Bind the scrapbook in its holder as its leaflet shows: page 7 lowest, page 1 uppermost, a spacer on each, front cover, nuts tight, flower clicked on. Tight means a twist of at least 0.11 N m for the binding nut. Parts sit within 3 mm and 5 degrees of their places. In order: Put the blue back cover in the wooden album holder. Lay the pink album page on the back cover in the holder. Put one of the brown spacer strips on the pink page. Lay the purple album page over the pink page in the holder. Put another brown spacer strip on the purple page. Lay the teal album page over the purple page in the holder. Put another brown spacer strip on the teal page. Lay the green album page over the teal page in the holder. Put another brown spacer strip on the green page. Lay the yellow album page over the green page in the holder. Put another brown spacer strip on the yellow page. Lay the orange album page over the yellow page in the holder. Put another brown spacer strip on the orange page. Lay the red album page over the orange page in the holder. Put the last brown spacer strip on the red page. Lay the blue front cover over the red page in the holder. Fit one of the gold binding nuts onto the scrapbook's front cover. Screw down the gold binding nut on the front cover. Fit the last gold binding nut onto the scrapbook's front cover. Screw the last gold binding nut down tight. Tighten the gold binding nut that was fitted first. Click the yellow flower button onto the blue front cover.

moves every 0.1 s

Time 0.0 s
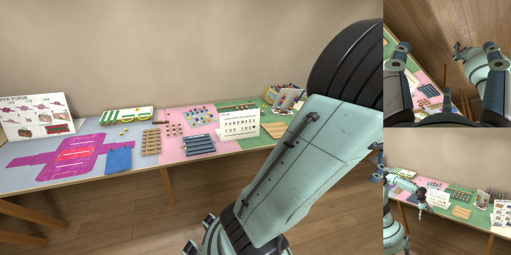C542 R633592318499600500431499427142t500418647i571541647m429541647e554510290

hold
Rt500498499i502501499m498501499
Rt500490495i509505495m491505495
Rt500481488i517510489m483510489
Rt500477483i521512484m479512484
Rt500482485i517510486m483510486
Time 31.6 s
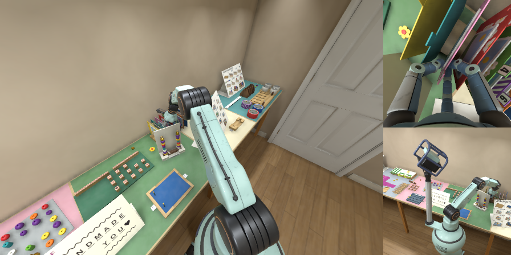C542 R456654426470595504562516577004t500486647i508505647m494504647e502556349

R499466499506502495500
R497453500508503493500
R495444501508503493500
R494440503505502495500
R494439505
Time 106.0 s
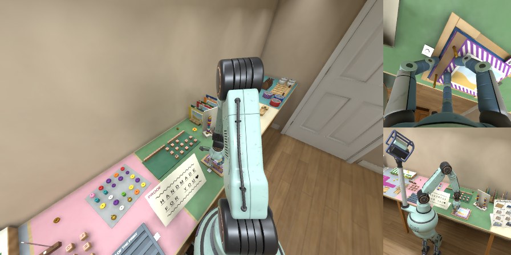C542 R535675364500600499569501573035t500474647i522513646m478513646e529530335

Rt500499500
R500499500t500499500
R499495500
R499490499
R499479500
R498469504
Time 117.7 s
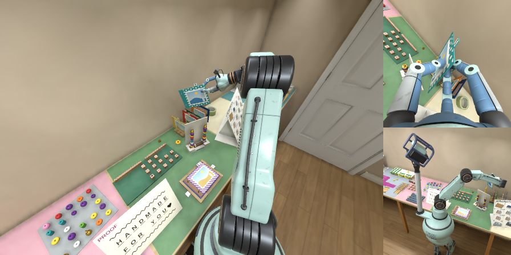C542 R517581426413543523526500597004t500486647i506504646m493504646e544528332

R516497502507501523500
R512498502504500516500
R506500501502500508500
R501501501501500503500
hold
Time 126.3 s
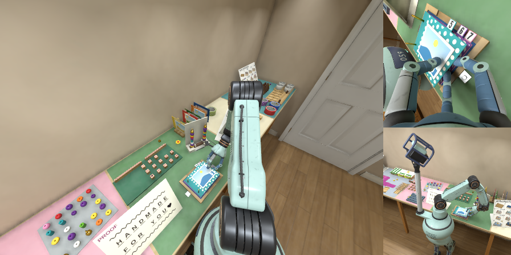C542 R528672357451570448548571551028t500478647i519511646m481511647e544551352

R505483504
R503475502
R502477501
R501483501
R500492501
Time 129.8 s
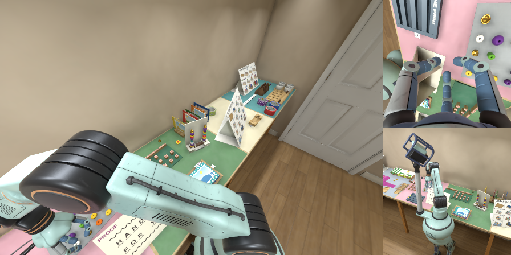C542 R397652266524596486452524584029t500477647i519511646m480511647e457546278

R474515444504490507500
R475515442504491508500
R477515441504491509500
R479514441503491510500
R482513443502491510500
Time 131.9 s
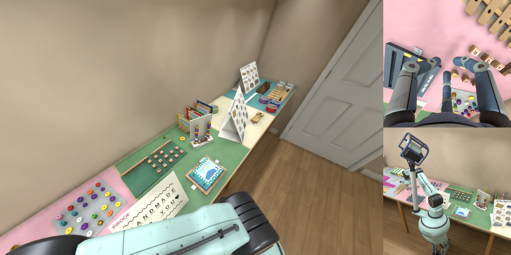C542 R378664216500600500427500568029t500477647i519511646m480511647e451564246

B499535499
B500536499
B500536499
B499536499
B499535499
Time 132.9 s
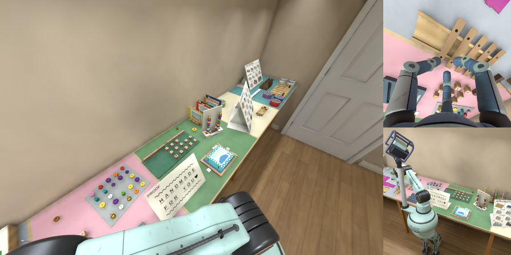C542 R378664216500600500427500568029t500477647i519511646m480511647e451564246

B499515500
B499509500
hold
hold
hold
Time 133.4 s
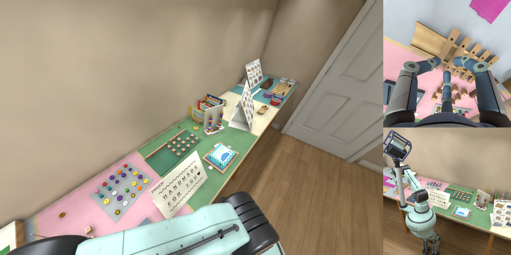C542 R378664216500600500427500568029t500477647i519511646m480511647e451564246

hold
hold
hold
hold
R500502500
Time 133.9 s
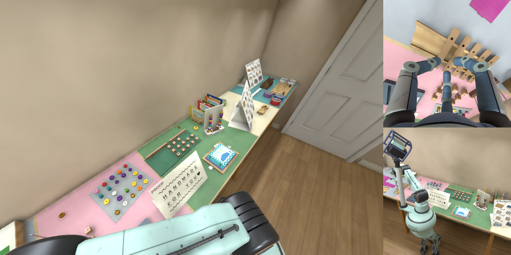C542 R378664216500600500427500568029t500477647i519511646m480511647e451564246

R500505500
R500507499
R500508499
R500510498
R500511497500499501500
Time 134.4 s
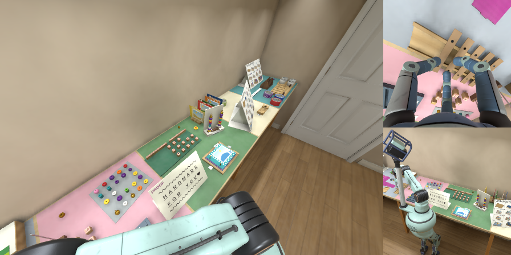C542 R378668216500600500427500568029t500477647i519511646m480511647e450566246

R501510497500499500500
R502508499
R501505500500499500500
R500501500
R500500500500500500500
hold
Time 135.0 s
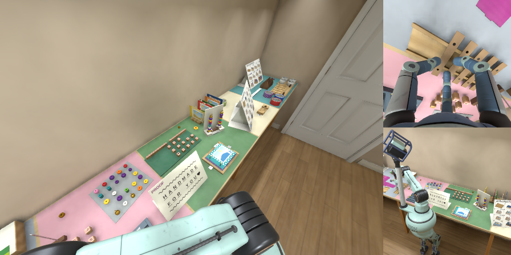C542 R379671215500600500426500567029t500477647i519511646m480511647e449568245

hold
R500504500
R500509499
R500512499
R500512500
R500511500
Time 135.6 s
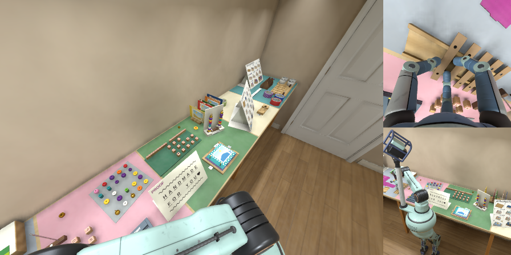C542 R379676215500600500426500567029t500477647i519511646m480511647e449571245

R500509500
R500507500
R500505500
R500504500
hold
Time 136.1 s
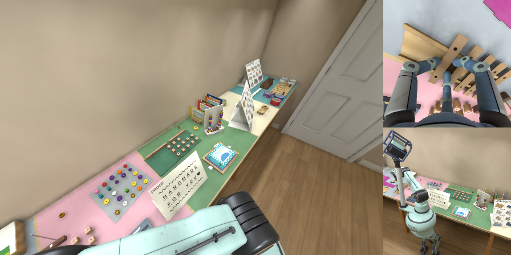C542 R378678215499600500426500567028t500477647i518511645m481511647e448572244

Rt500501500i503501502
Rm499501500
Ri499498501m504498500
R500502500i498497501
Ri497497500
Ri496497500m499500500
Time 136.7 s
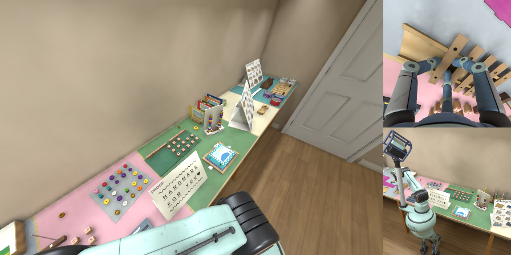C542 R378679215500600500426500567025t500477647i516510647m484510647e448573244

Ri496496500
Ri495496500
Ri495496499
Ri494495499
Ri494495499
Rt500504499i497496498m502498499
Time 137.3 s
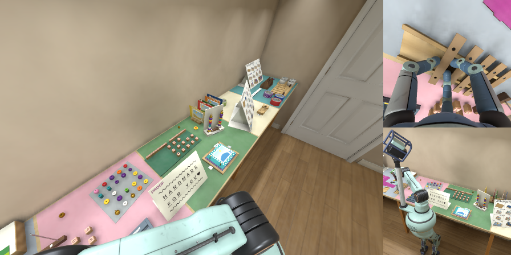C542 R378678215499600500426500567023t500476647i512508648m483510647e448573244

Rt500505498i497496497m503498498
Rm503498499
R501501500
R501496500t500504499m501499500
R501490501
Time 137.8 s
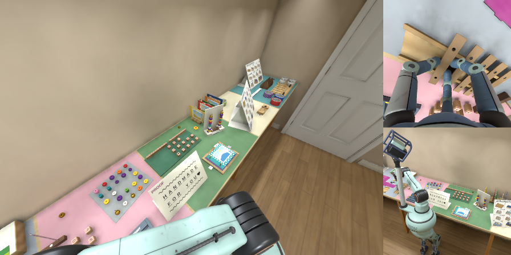C542 R379678215500600500426500567022t500476647i512509647m484510646e448572244

R501481505500501499500
R504475512500502498500
R510474526500504496500
R516475539501506494500
R519477550501508493500m500498500
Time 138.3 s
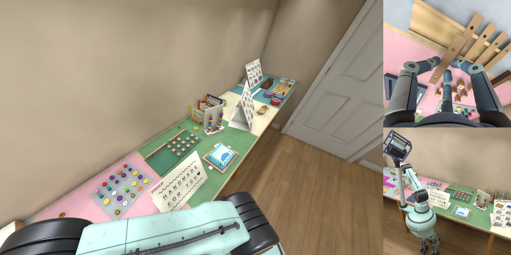C542 R384665228506600500431504573022t500476647i512509647m484510646e451561251

R520479556500509492500
R521481558499510493500
R520483558499510494500
R520485559499511495500
R520487561499511495500
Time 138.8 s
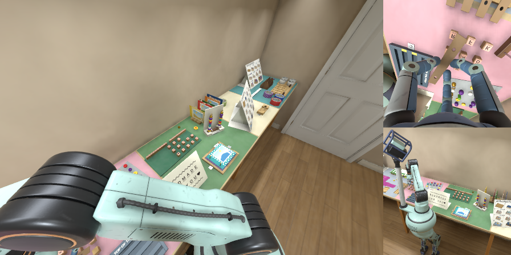C542 R395655259516599496447512584022t500476647i512508647m484509646e456547269

R521489560499511496500
R521491561499512498500
R521492561499512499500
R521493561499512499500
R522495561499512500500
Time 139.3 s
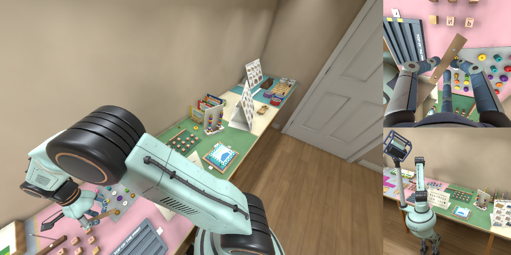C542 R406651292517598489468516593022t500476647i512508647m484509646e464538287

R523497560500512501500
R525497559500512502500
R526498558500512502500
R529499558501512502500
R530500557502512502500
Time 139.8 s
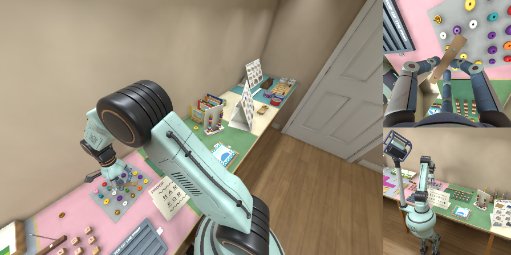C542 R419650321510598485487516598022t500476647i512508647m484509646e474534303

R533500555502512502500
R534501554502512503500
R537501552503511503500
R540502551503511502500
R543502548503512502500
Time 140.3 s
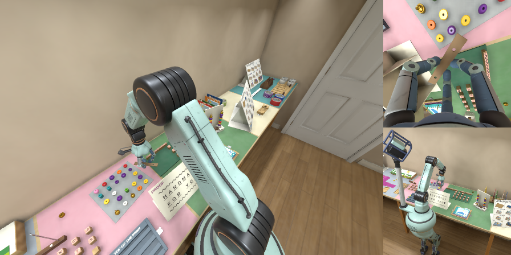C542 R440651352501599487510512599022t500476647i512508647m484509646e486531315

R545502546504512502500
R548502543504511502500
R550502540504511501500
R553502536504511500500
R554502533504511500500
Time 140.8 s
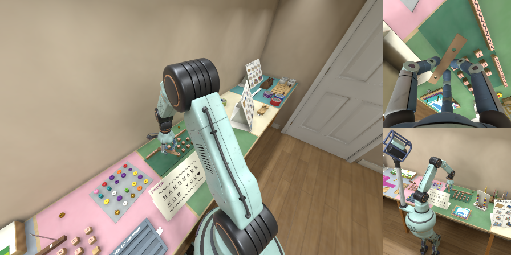C542 R464652372496600493529508595022t500476647i512508647m484509646e499529323

R557503528504510500500
R558503523504510500500
R561503518503511499500
R562504513503511499500
R563504507502510499500
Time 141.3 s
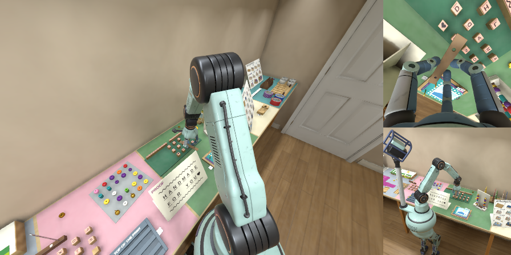C542 R496653384494600500547503588022t500476647i512508647m484509646e513527327

R563504500502510498500
R562505492501510497500
R561505484500510497500
R556506476499509498500
R550508472498508498500
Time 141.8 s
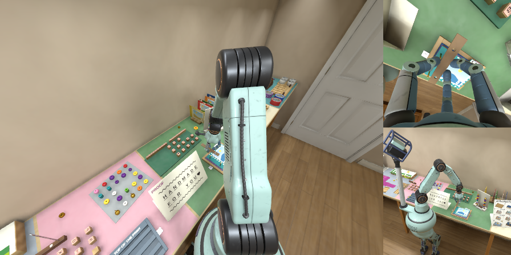C542 R531656377497600501564501577022t500476647i512508647m484509646e527523326

R536512475498506498500
R522517481498504499500
R510517490498502499500
R503513497
R500507499
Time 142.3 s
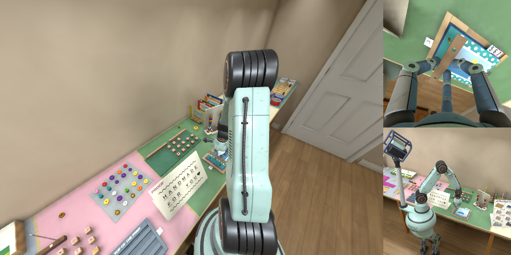C542 R540664370498600499568502573022t500476647i512508647m484509646e532525329

hold
hold
hold
R498501500
R496503499
R495504497
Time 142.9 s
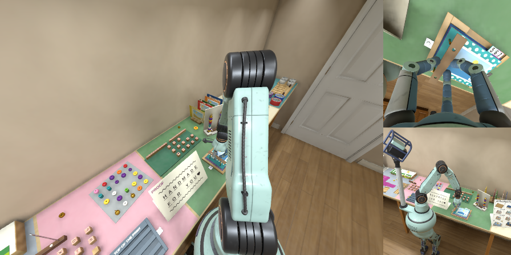C542 R539664370499600499568502573022t500476647i512508647m484509646e531526330

R495505497
R496506498
R498505499
R500504500
R500504500
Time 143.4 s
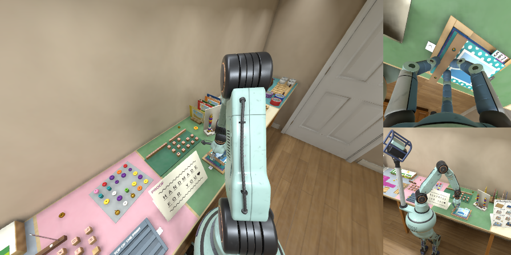C542 R538667369499600499568502574022t500476647i512508647m484509646e531527331

R500504500
R500503500
hold
hold
hold
R500501500
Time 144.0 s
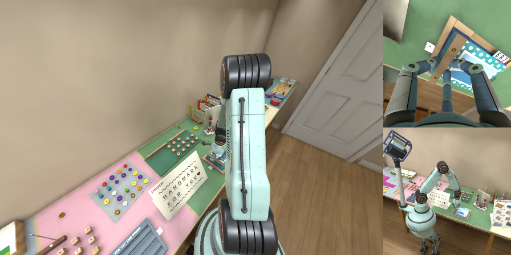C542 R538668369499600499568502573022t500476647i512508647m484509646e531528332

hold
R500503500
R500505500500499500500
R500508500
R500509500
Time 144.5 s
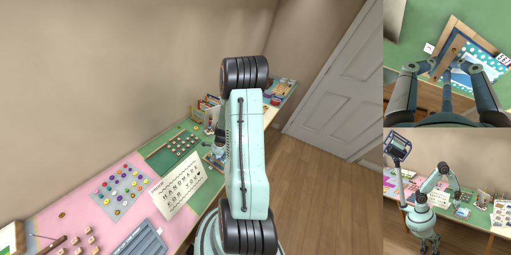C542 R538671369499600499567502574022t500476647i512509647m484509646e531529334

R500508500i497496498m502499499
R500507500
hold
R500501500
hold
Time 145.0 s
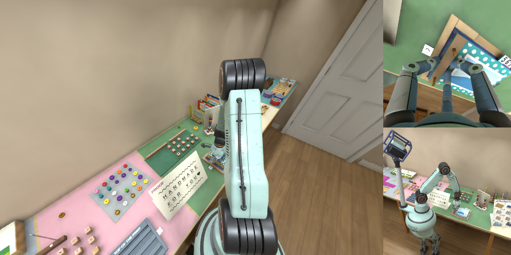C542 R538674369499600499567502574021t500476647i511509647m485509646e531531336

hold
Rt500502499i499498499
Rt500499500i499500500m500499500
Rt500498500i502501500m498501500
Rt500496500i504502500m496502500
Rt500495499i512506500m494504500
